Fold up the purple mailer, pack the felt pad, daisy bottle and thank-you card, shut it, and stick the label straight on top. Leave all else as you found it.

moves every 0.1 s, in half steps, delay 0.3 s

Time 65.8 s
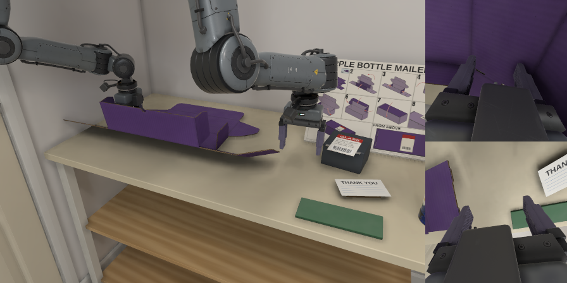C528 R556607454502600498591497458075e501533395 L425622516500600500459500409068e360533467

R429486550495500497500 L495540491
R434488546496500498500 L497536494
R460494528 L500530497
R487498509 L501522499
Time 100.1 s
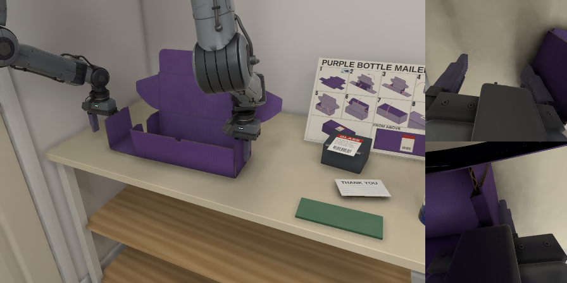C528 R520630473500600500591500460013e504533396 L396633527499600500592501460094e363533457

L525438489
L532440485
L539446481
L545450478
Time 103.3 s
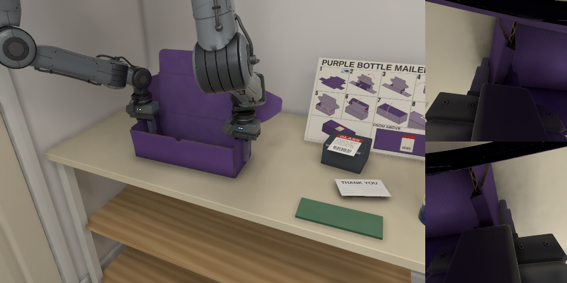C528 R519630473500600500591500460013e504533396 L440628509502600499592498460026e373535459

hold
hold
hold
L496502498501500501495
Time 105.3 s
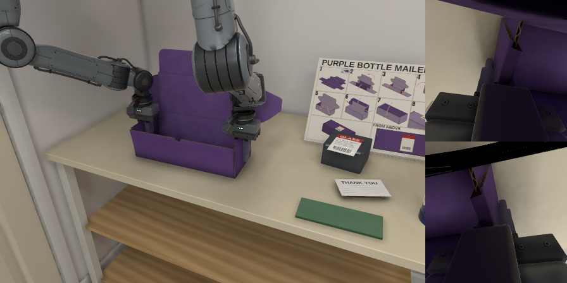C528 R519630473500600500591500459013e504533396 L438629509500600500592500460013e373534460

hold
L500526497
L500518497
L500514497
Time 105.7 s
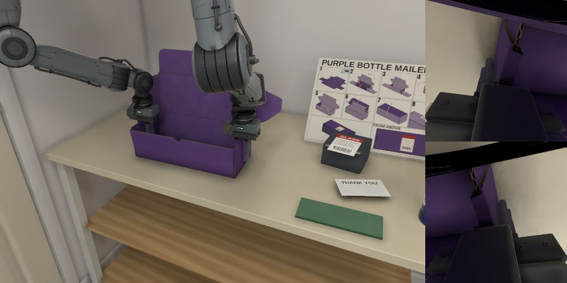C528 R519630473500600500591500459013e504533396 L438630509500600500592500460013e373535460

L500512497
hold
hold
R499508499501500499510 L500512497499500501510
R499508499501500499507 L500512497499500501507
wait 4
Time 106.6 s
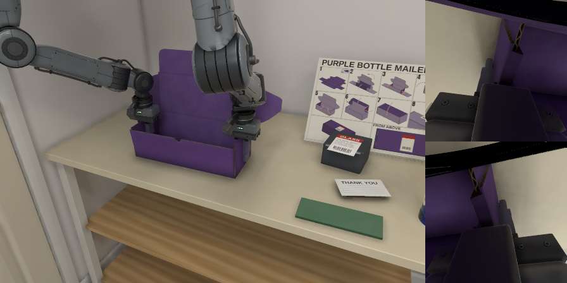C528 R519630473500600500591500459013e504533396 L438630509500600500592500460014e373535460

hold
hold
R499510499 L499514499
R500514500 L499516499
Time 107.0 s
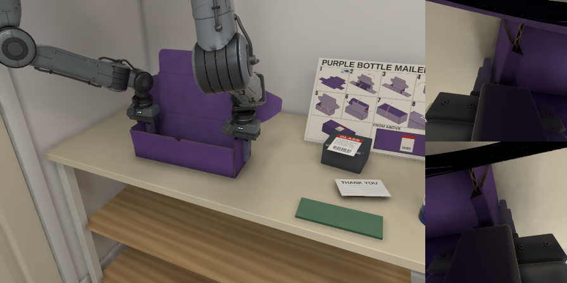C528 R519630473500600500591500459020e504533396 L439630509501600500592499460020e373535460

R500516500500500500500 L499520499
R501518501500498500500 L499522499
R504522502 L497524497
R504524502 L497528497
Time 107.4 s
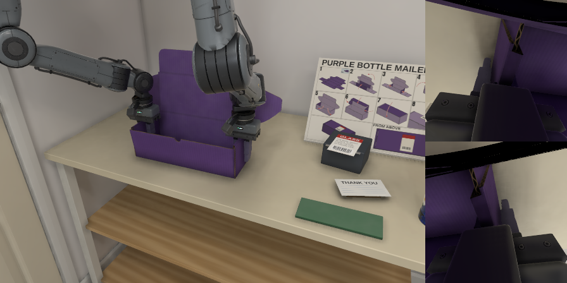C528 R519630473500600500591500460020e504533396 L439630509501600500592499460020e374535460

R504526502 L497528497
L497528497
hold
hold
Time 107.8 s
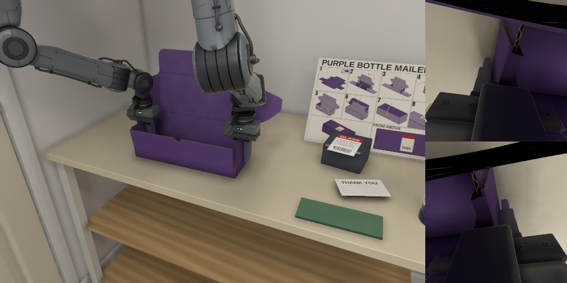C528 R519630473500600500592500460020e504533396 L439630509501600500592499460020e374534460

hold
R504508502500500500516 L497510497500500503516
R504488502500500500540 L497490497500500503540
R500460494 L495464491
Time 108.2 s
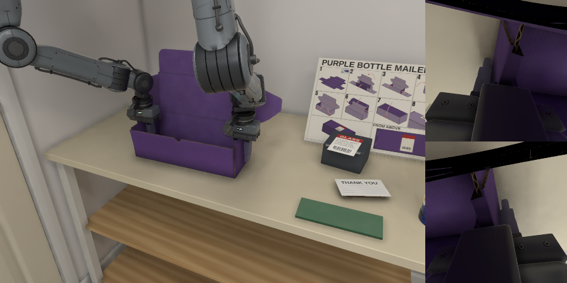C528 R519630473500600500592500460020e504533396 L439630509501600500592499460020e374535460

R494436487 L492438485
R490426482 L488426478
R490422480 L488422478
R491420478 L490422480
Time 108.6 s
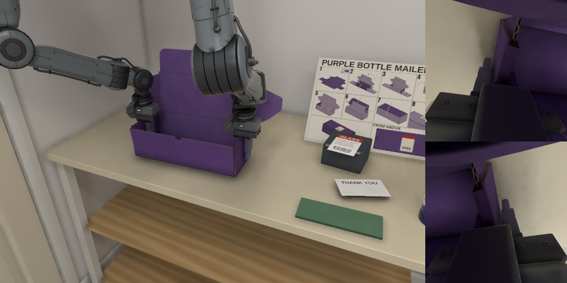C528 R520624473500600500592500460036e501533392 L438624508500600500592500460025e370534457

R493426480 L490428480
R495456486 L494456487
hold
hold
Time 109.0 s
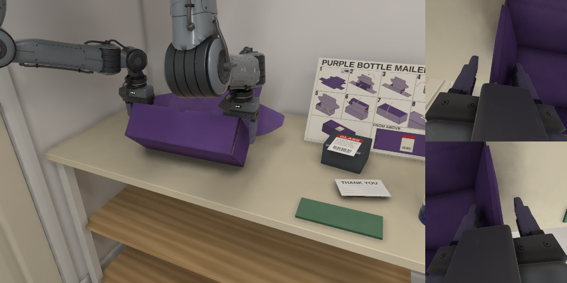C528 R517606468500600501592500460060e487532387 L436607503500600500592500460060e362532452

R501500501 L500502500
hold
hold
R499502501
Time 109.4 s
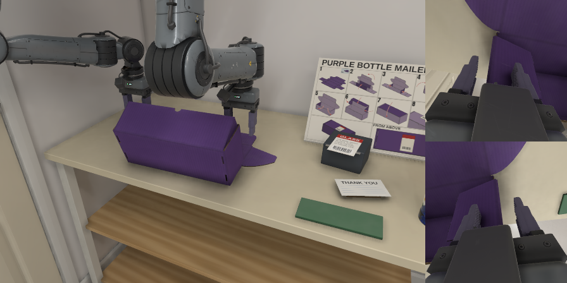C528 R517603467500600500592500460060e486532387 L436603502500600500592500460060e362532452

L500502500
hold
L500502500
hold
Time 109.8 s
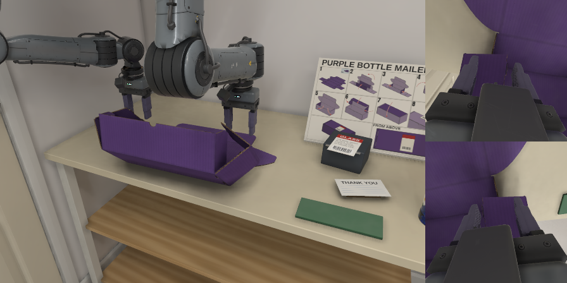C528 R517603467500600500592500460060e486532387 L436603502500600500592500460060e361532452

hold
R505482506500500500472 L514484501500516500508
R513462512 L528468502499532499500
R519450518 L530474495499536496500
R519450515 L525490477499536493500
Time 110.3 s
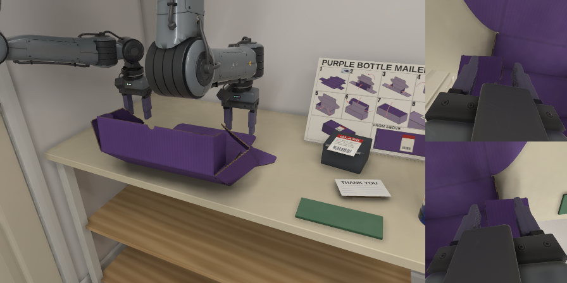C528 R517601467500600500592500460060e484532388 L437602502500600500590500456060e362532453

R512468508 L524498467498536491500
L526498466498536491500
R503500500499502499500 L526500463498536491500
L523500463498536491500
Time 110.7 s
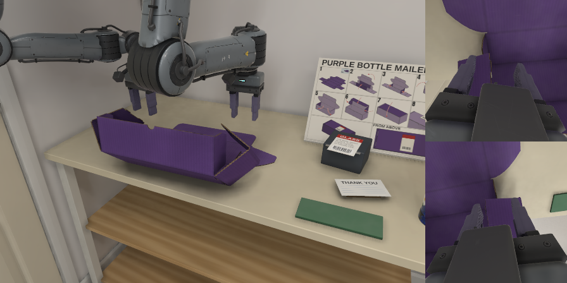C528 R520591471500600501592500460037e476533396 L443598498504600498574496432068e364532451

R500500500500500500500 L525500465499536490500
L526500463499536490500
L523502463498536491500
L520502463498536491500
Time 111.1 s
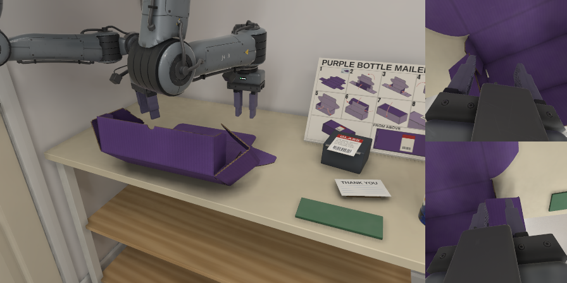C528 R521591471501600500592500460032e477533396 L449598490511599495551491415068e365532448

L515506463499536496500
L511508461501536499500
L509510459504536502500
L505514458507534505500
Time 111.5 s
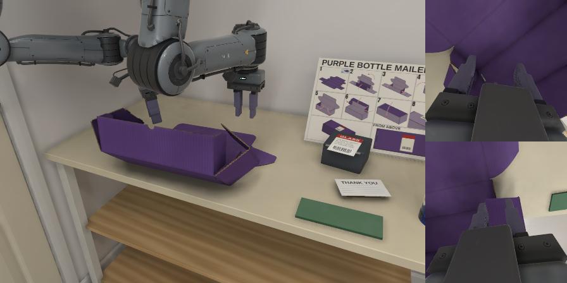C528 R521591471500600500592500460032e476533396 L453598482514599491525488404068e367532446

L502516458508534506500
L497518457508536506500
L497518457507536505500
L498520456507534507500
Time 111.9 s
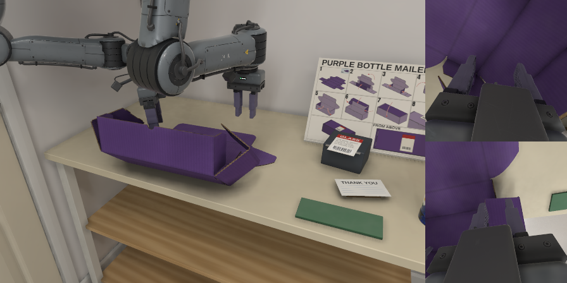C528 R521591471500600500592500460032e476533396 L455601472508599493498493400068e364533456

L500520457507534507500
L499522463507534505500
L499534474505524503500
L498548483503512503500
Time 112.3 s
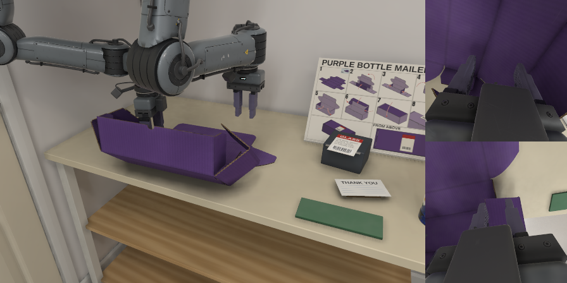C528 R521591471501600500592500460032e477533396 L455606463502600497471498404068e366534467

L495552483
L491550478
L487548477
L488548478
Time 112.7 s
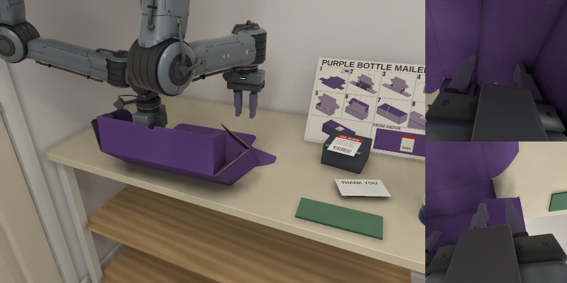C528 R521591471501600500592500460032e477533396 L454615458499600500460500408068e370534474

L491550481
L494548484
L495544488
L496538493
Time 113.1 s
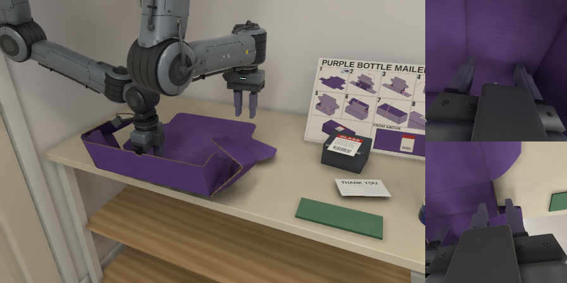C528 R521591471500600500592500460032e476533396 L452626453500600500460500408068e373534475

L499530499
L500522503
L506512513
L511512528
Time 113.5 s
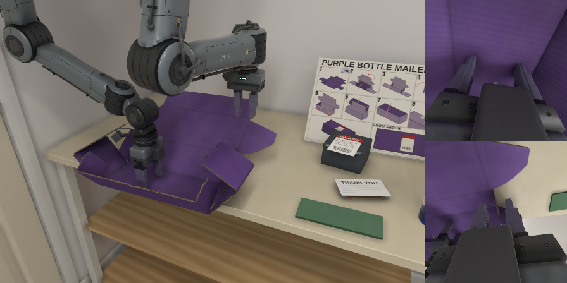C528 R521591471500600500592500460032e476533396 L451635451499600500460500408068e377535475

L519512542
L517512546
L515512553
L518512562
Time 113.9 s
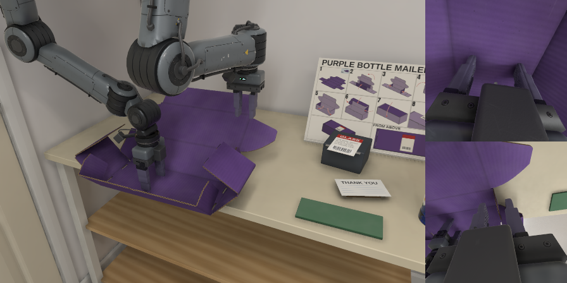C528 R521592470500600500592500460032e477533396 L454635455500600500460500408068e378535476

L520512568
L520512568
L520512565
L519512563
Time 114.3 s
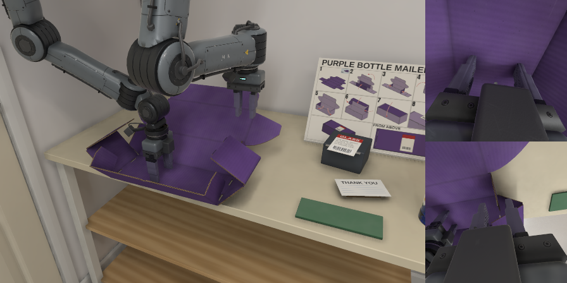C528 R521592470500600500592500460032e477533396 L458635466500600500459500409067e382534478

L518512565
L518512565
L518512562
L517512558
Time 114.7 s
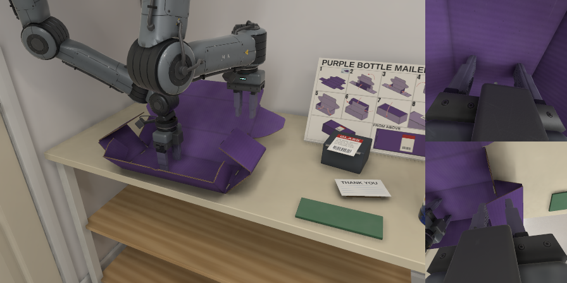C528 R521591470500600500592500460032e477533396 L464635479500600500459500409067e387534482

L514512552
L508512541
L501512526
hold
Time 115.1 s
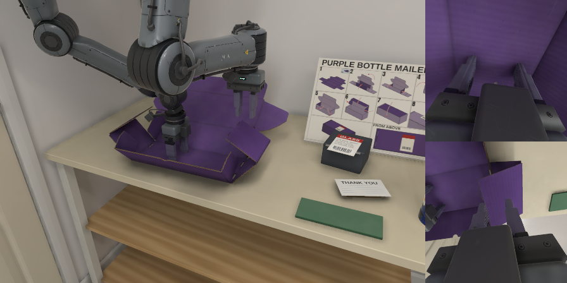C528 R521591471501600500592500460032e477533396 L469635490500600500459500409067e393532485

hold
hold
R459508518
R423518534
R423536531500502500500
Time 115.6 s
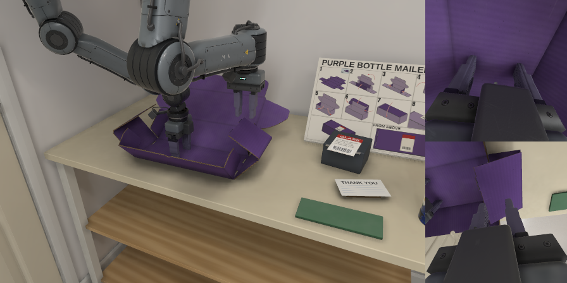C528 R521591471500600500592500460032e476533396 L469635493500600500459500409067e395532486

R445556522
R474570510
R501572499
R531548486
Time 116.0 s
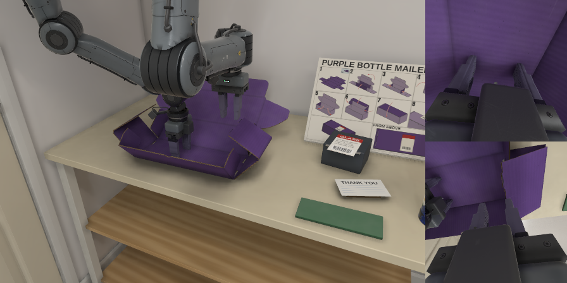C528 R507597476501600500591499459032e489533391 L469635493500600500459500409067e395532486

R551518476e507498493
R558504472e499498493
R561502472
R561504472
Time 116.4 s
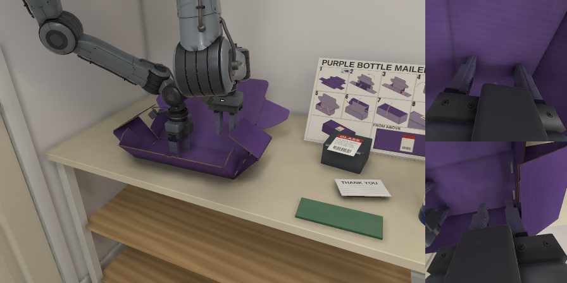C528 R510610475501600500591499459032e496533391 L469635493500600500459500409067e395532486

R560504474
R560506474
R562506474
R561510472
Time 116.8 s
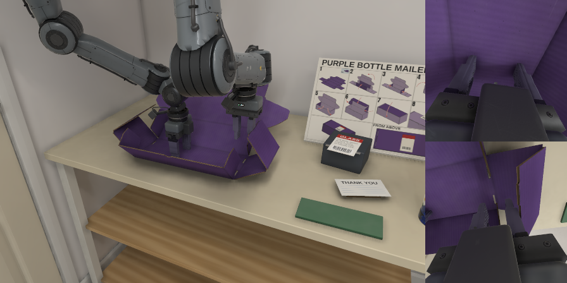C528 R523610469500600500591500459032e495533390 L469635493500600500459500409067e395532486

R560516474
R558520475
R557522473
R555526475
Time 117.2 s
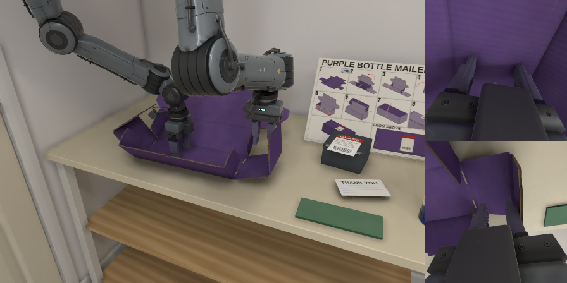C528 R537612463500600500591500459032e498533391 L469635493500600500459500409067e395532486

R552532477
R546540480
R538548482
R528556486
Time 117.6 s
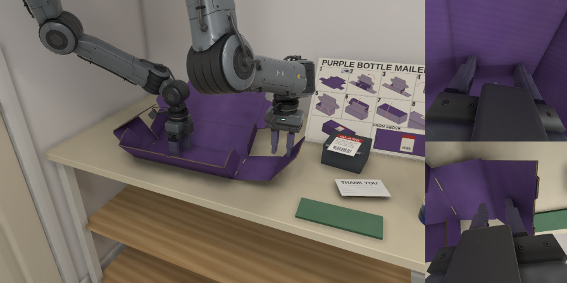C528 R549618457500600500591500459032e506532391 L469635493500600500459500409067e395532486

R520558490
R513546494
R506532497
R503516500
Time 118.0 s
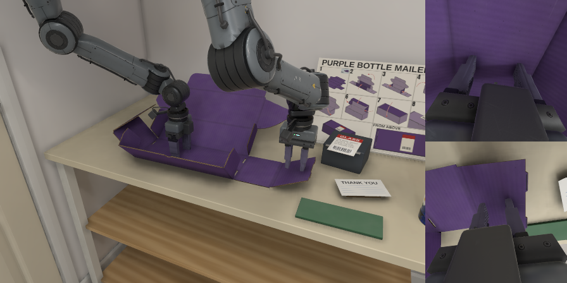C528 R557630453500600500591500459032e514530393 L469635493500600500459500409067e395532486

R499498501
R491470505
R484440509
R474430513
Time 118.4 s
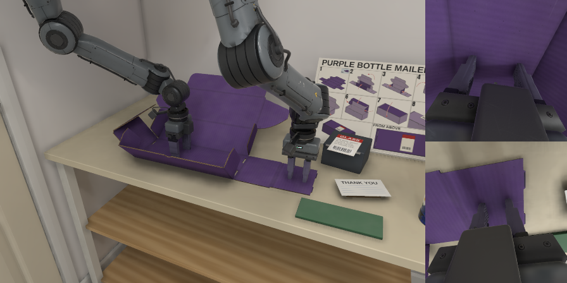C528 R559635453500600500591500459032e516530395 L469635493500600500459500409067e395532486

R462434518
R451444523
R445450525
R440454529
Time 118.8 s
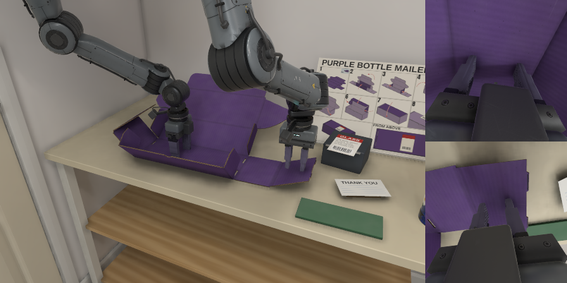C528 R554623455501600500591500459032e508531391 L469635493500600500459500409067e395532486

R439456531
R436462539
R433468552
R436474563499500501500
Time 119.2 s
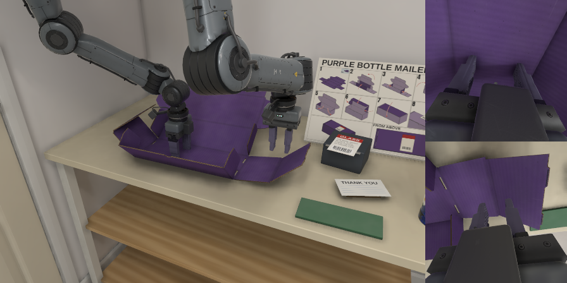C528 R541612461501600500591500459032e497533391 L469635493500600500459500409067e395532486

R444476572494500503500
R463480582488500505500
R480482582484500509500
R491488553
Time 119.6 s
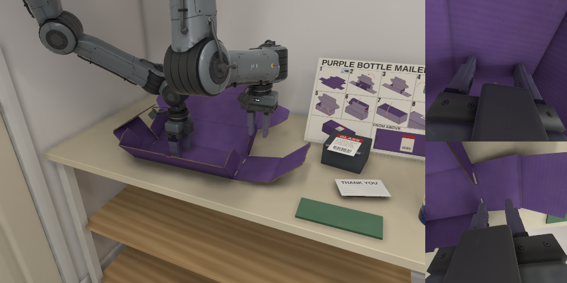C528 R527605472500600499591499459032e491534399 L469635493500600500459500409067e395532486

hold
hold
R500500497500500500500
R500500500
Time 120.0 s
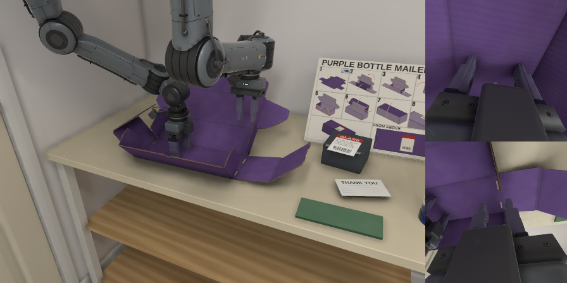C528 R523602486496600491591500459032e491535414 L469635493500600500460500409068e395532486

R504502504497500503500
R520512525487498506500
R534520550477496513500
R541522560472496517500
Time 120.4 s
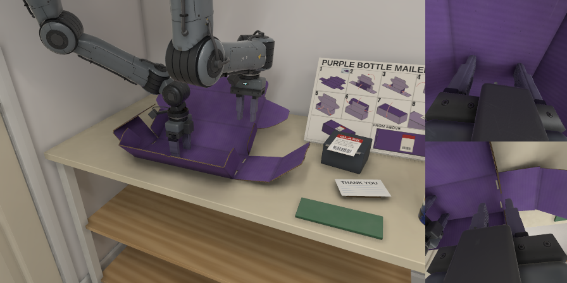C528 R523602486495599490591500459032e491535415 L469635493500600500460500409068e395532486

R535524554473496518500
R522530531481498512500
R507540507490498507500
R495548488
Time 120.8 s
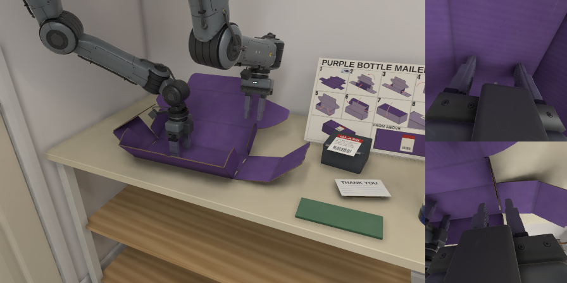C528 R531607498484594470592503461032e505529439 L469635493500600500460500409068e395532486

R492542485
R494526487
hold
hold
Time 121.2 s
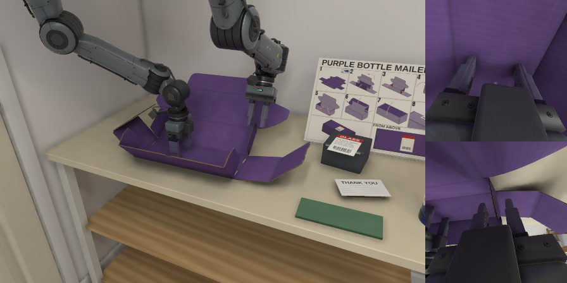C528 R531616498482592466592504462032e512526444 L469635493500600500460500409068e395532486

R500500500500500500468
hold
hold
hold
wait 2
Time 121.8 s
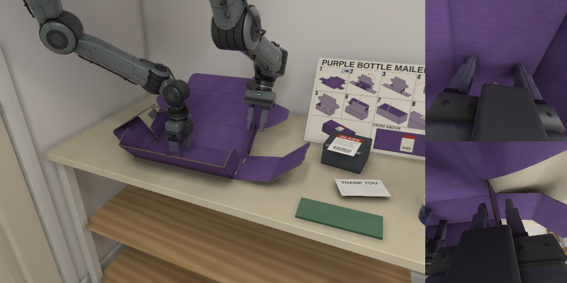C528 R531617497482592466592504462032e512526444 L469635493500600500460500409068e395532486

hold
hold
hold
hold
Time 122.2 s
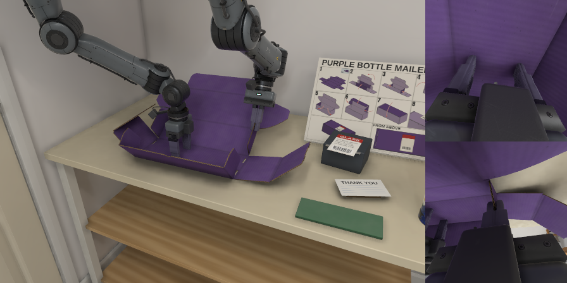C528 R531617498482592466593504462002e512526444 L470635493500600500460500409068e395532486

R496498487515502492500
R493492477529502485500
R490492471535502482500
R490496471532502485500
R490498471532502485500
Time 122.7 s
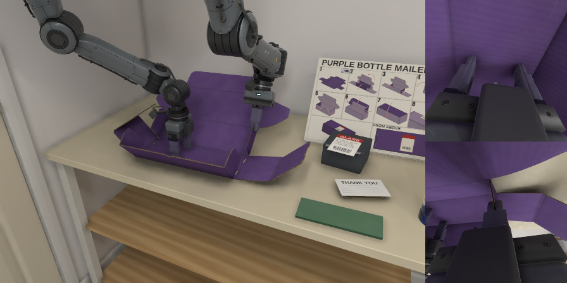C528 R530616496487596477593504463002e507531433 L470635493501600500460500408068e395532486

R490500468532502485500
R490502468532502485500
R489506467531502486500
R489508467531502486500
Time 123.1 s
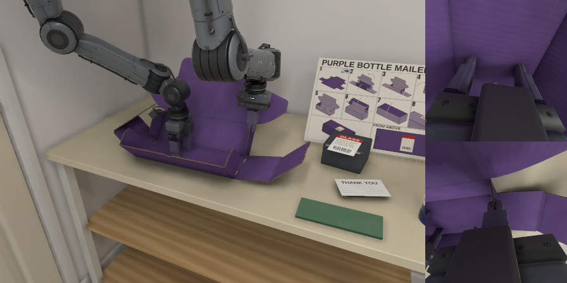C528 R527614490498600504593503464002e503534408 L470635493501600500460500408068e395532486

R486512467531500486500
R486514467528500486500
R485518465526502487500
R485522465528502489500
